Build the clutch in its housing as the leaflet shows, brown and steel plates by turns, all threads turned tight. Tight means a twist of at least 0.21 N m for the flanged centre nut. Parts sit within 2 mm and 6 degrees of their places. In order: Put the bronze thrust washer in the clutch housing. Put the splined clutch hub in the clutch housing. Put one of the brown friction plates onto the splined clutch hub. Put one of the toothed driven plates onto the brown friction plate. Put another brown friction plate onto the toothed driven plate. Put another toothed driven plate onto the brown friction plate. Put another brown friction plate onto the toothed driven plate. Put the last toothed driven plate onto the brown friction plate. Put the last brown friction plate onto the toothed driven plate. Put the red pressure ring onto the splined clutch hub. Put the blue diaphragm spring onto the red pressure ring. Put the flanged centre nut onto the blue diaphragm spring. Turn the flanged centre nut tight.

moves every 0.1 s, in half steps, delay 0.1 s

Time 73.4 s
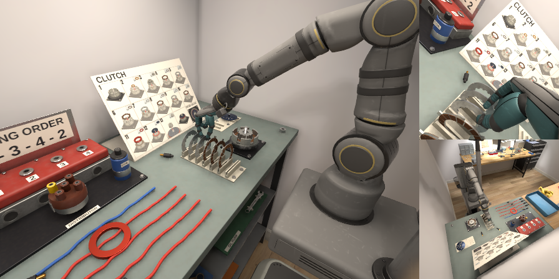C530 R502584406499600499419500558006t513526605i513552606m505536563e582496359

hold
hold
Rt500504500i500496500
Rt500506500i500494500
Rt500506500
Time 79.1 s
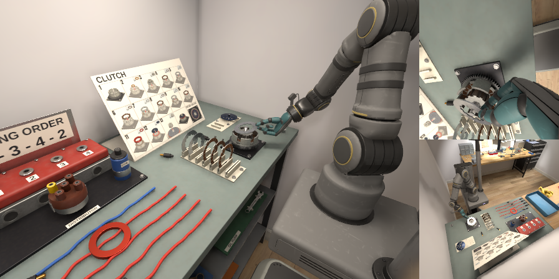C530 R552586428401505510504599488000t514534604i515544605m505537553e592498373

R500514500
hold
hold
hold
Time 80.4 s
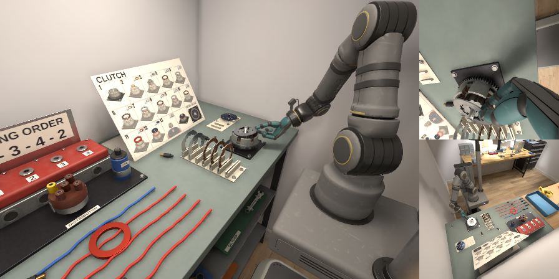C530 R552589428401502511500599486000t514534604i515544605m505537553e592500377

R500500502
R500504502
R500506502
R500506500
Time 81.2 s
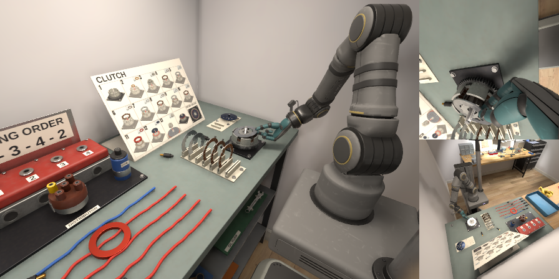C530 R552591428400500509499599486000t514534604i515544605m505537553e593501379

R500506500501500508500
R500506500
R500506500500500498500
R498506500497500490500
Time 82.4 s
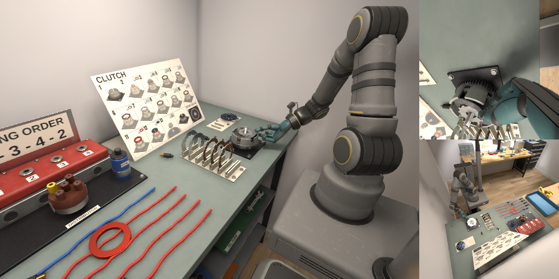C530 R552593429400501509499599485000t513533605i514545606m505537553e593502381

R498494504t500498499i500502499
R500494502t500497499i500502499
R508494501t500495500i499506499m500500502
R516496499i499507499m500499506
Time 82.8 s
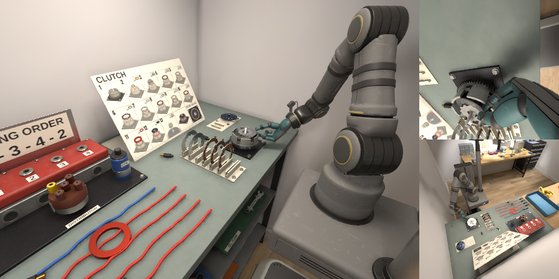C530 R552592429400501509499599485000t513531604i514548605m505537553e593501380

R522498498i499506499m500499504
R522498498500500498500t500498500i499502500m500498504
R516490499495500492500i499499501m500499503
R510478497491498485500m500499503
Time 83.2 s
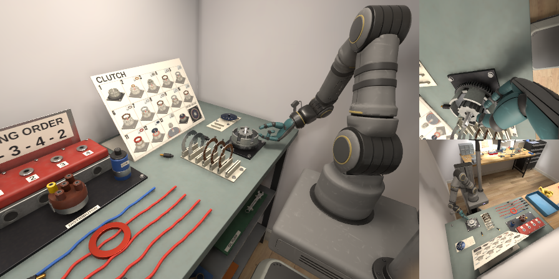C530 R556591429400501509500599485006t513527604i513554605m506536558e593501380

R497462492482498473500
R487452485475496462500
R470446474468496450500m500501501
R453448463464496440500
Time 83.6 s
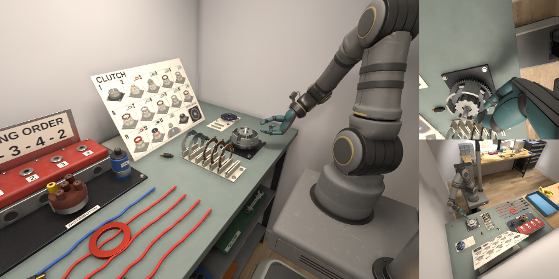C530 R556585427402520506518595473005t513526604i513553606m506535560e592498372

R438454452461496437500m500501501
R428458445461496435500m500501501
R420462442461496435500
R416464440459496435500m500501501
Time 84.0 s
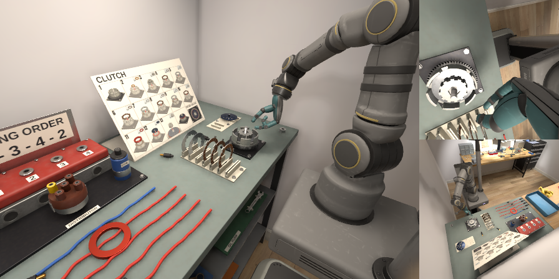C530 R545578417418556494553572455006t513526604i513553606m506536561e589496363

R418472444459496435500
R422480449459498437500
R437492458462498441500e437540575
R450502468466498446500
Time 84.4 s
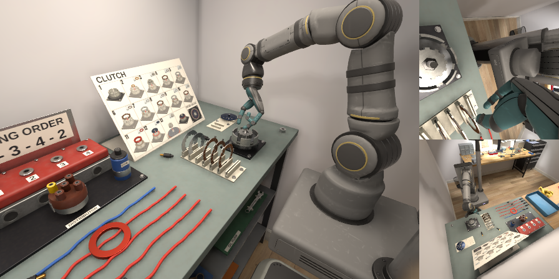C530 R531574406447581475576532443006t513526604i513553606m506537562e581498370

R469508480473498456500
R481510489480498467500
R492508497487498483500
hold
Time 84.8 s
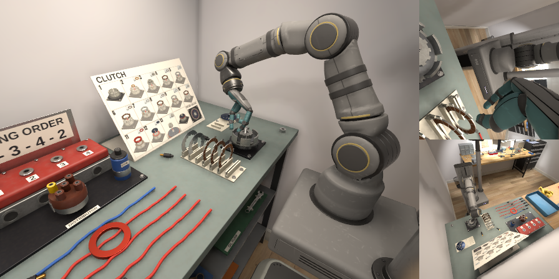C530 R526575402470587461581502442006t513526604i513553606m506537562e570506381

hold
R500500500500500500500
hold
R500502498
R495518490
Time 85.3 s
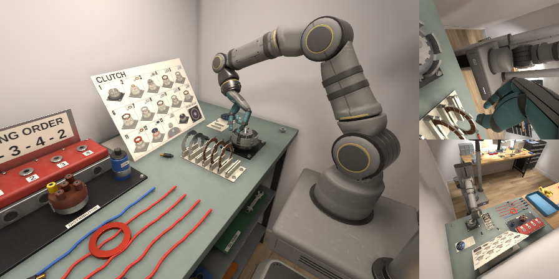C530 R526575402471586459581500442006t513526604i513553606m506537562e569508382

R489536483502502500500
R487542483
R489536485
R491528489
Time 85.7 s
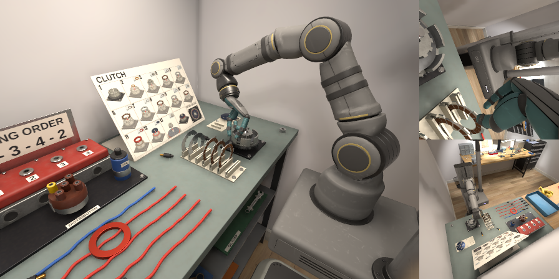C530 R525580400471587460581500441006t513526604i513553606m506537562e568508382

R493522490
R496514494
hold
hold
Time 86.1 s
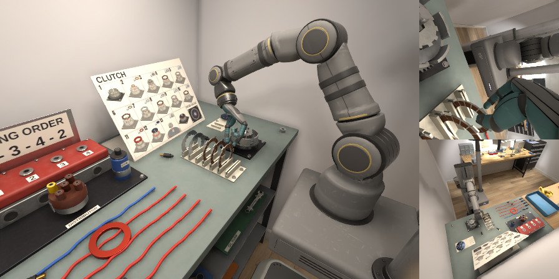C530 R523585398471587460581500441006t513526604i513553606m506537562e567509383

hold
Rt500504500i501494500
hold
Rt500504500i501494500
Rt500504500i501494499
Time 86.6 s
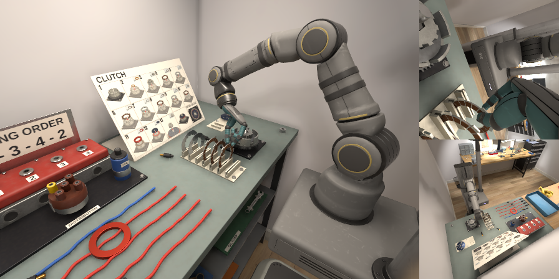C530 R523585398471587460581500441001t513529604i513548606m506537562e567509383

R500500500t500504500i501494499
Rt499504500
Rt500502499i500498499
Rt501506498i501494498m500500498
R500490500t501507497i501493497m500500497
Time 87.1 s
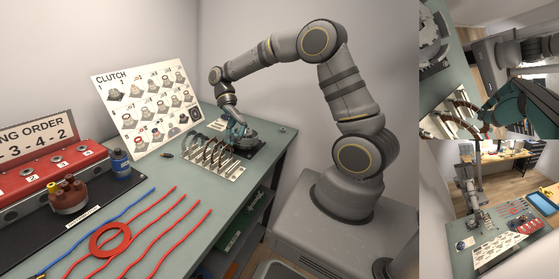C530 R523585398471587460581500441000t513532605i514544606m506537562e567509383

R500476500
R500462500t500507498m500500497
R500456502
R500464502m500500497
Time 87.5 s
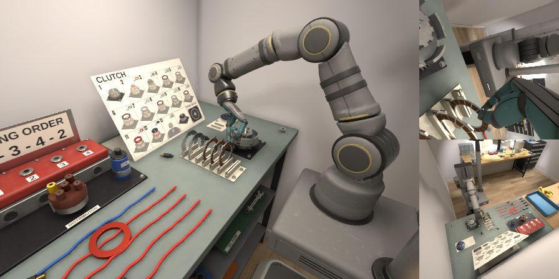C530 R523582397471587460581500441000t513532604i514543605m506537559e567508382

hold
R500492500
Rm500500498
hold
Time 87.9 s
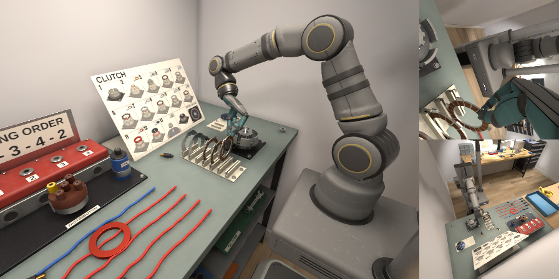C530 R523577398471587460581500441000t513533604i514543605m506537556e568507381

hold
R500466502505498508500m500501498
R502430504509498515500
R509396507518498527500
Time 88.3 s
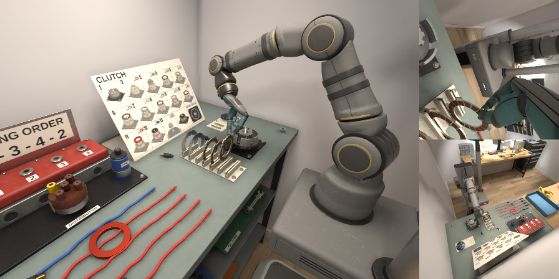C530 R523576398470587460581501441000t513533604i514543605m506537555e569506380

R519388515525498534500
R534412530531498544500
R549450543536498550500
R562496558538498553500
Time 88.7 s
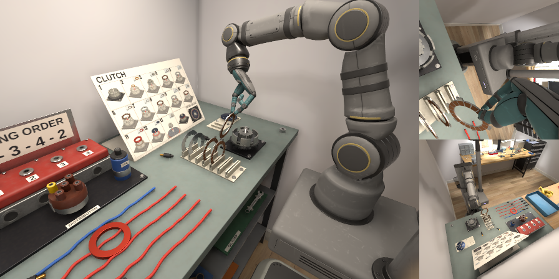C530 R526558400453584472579526444000t513533604i514543605m506538553e578499369

R571528567540496555500
R575550573540496555500
R578560575540496557500
R575562571540498557500
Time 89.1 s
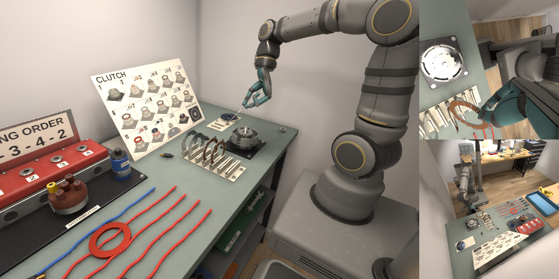C530 R537560412426567489564564457000t513533604i514543605m506538553e588495358

R569564565540498557500t502507497i501494498
R556566554538498555500
R543568543536498550500
R528564528531498542500
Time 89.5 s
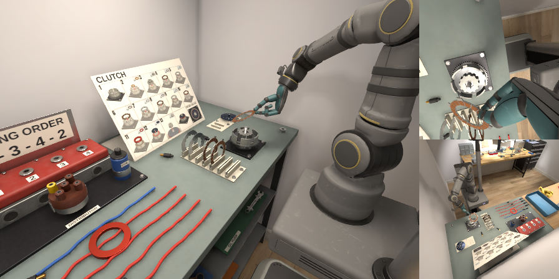C530 R547569423409541500539588473000t513533604i514544605m506538553e591495358

R515560517524498532500
R507556508516500521500
R502554502509500509500
R500536500
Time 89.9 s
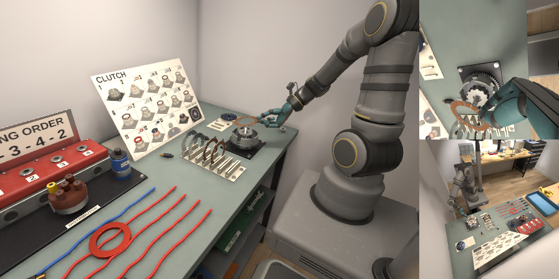C530 R552580428401516504516598490000t513533604i514543605m506538553e591497367

R500518500
hold
hold
hold
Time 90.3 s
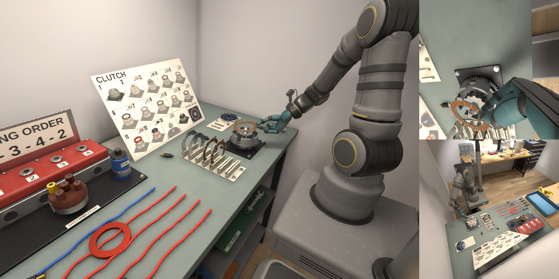C530 R552585429401513505513599493000t514533604i514543605m506538553e590498370

R502510500502502498500
R504518498504504496500
R504516498
R502508500
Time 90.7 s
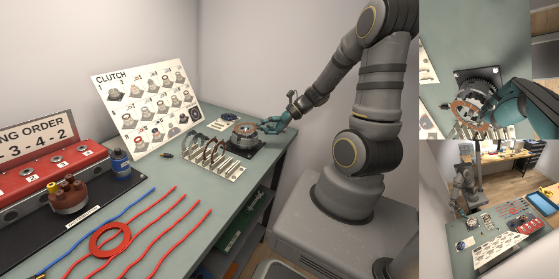C530 R553587428401515506514599494000t514533604i514543605m506538553e590498370

hold
hold
hold
R498500502500500498500
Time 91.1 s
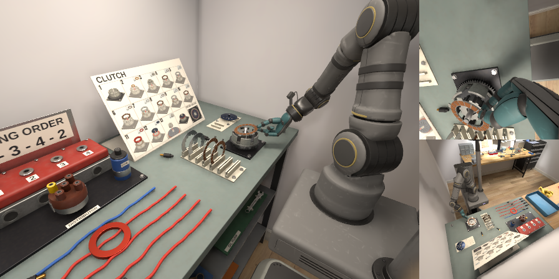C530 R553588428401515507515599494000t514533604i514543605m506538553e590498371

hold
R498502502500500500500
R500506500
R500508500500502504500
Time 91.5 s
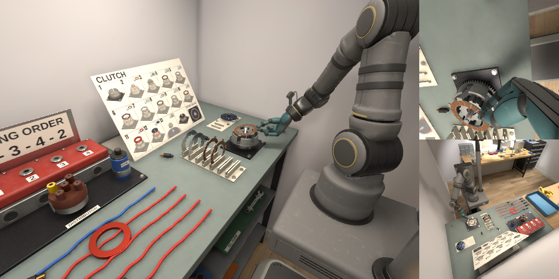C530 R553588428402516506516599494000t514533604i514543605m506538553e590498371

R500510500
R500510502500500504500
R500510502
R500510500500500502500
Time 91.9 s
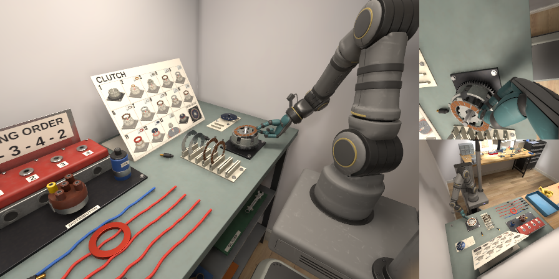C530 R553590428401514507514599494000t514533604i514543605m506538553e590498372

R500510500500500502500
R500510500500500504500
R500510502500500504500
R500512500500500504500
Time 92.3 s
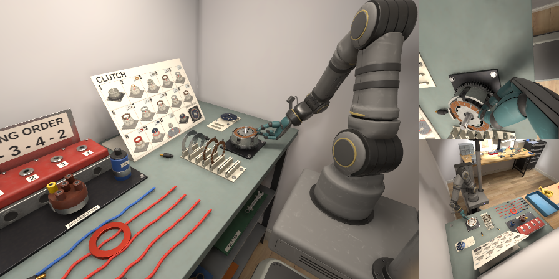C530 R553592428401513507512599494000t514533604i514543605m506538553e590499375

R500510500
R500508500500500502500
hold
hold
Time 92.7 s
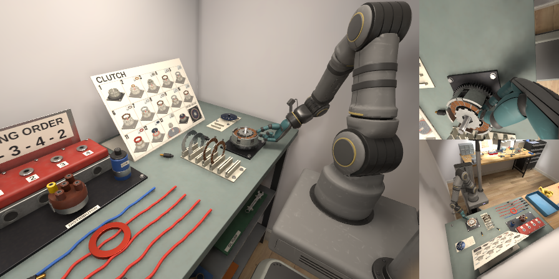C530 R553594428401510507510599495000t514533604i514543605m506538553e590500377

hold
R498498502t500505499i501495499
R498496502t500502500i500498500
R500494502t500499500i500500499
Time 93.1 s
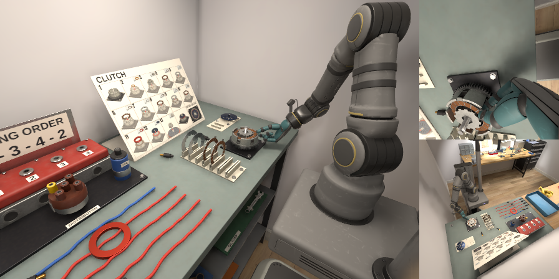C530 R553594428401510507510599495000t513532604i514544606m506538553e590500377

R500494502i500501499
R498494502t500498499i500502499
R500494502t500498499i499505500
R508494499t500496500i499510500m500500501
